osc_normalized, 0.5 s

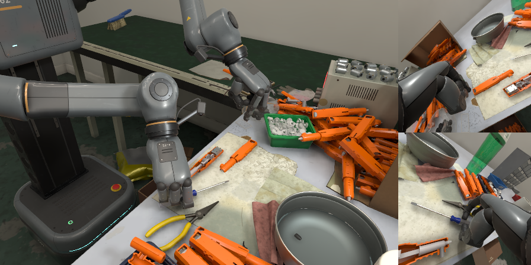R 714 -103 760, 3 -1 -100, 76 -66 3, 1, tips 17 33 108, 25 56 110, 6 45 63, -13 42 57. L 722 168 836, 1 0 -100, -100 0 -1, 0, tips 24 -44 81, 24 -48 124, 6 -44 75, -13 -40 67. Camera 956 -388 1192, -46 67 -57, 82 58 2

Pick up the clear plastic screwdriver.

[-0.032, -0.005, -0.005, 0.000, 0.000, 0.000, 1.00, 0.000, 0.000, 0.000, 0.000, 0.000, 0.000, 0.000, 0.000, 0.000, 0.000, 0.000, 0.000, 0.000, 0.000, 0.000, 0.000, 0.000, 0.000, 1.00, 0.000, 0.000, 0.000, 0.000, 0.000, 0.000, 0.000, 0.000, 0.000, 0.000, 0.000, 0.000]
